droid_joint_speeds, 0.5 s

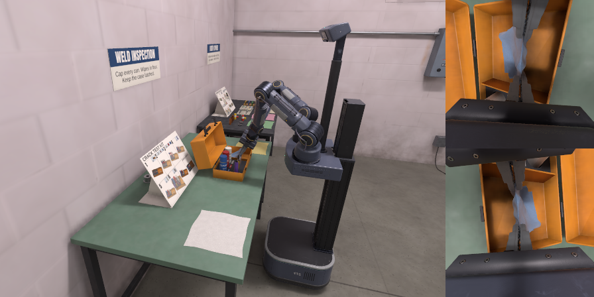R joints 35 54 37 119 -118 21 -1, 473 -120 81, 39 38 -84, 90 0 43, 2. L joints -22 59 9 108 -101 30 27, 471 -30 81, 42 -10 -90, -91 -1 -42, 3. Torso joints 593. Base. Camera 203 1543 804, 23 -89 -40, -97 -26 2

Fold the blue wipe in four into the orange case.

[-0.12, 0.04, -0.18, -0.09, 0.26, -0.10, -0.18, 0.97, 0.04, 0.10, -0.01, -0.06, 0.10, -0.05, -0.11, 0.97, 0.000, 0.000, 0.000, 0.000]
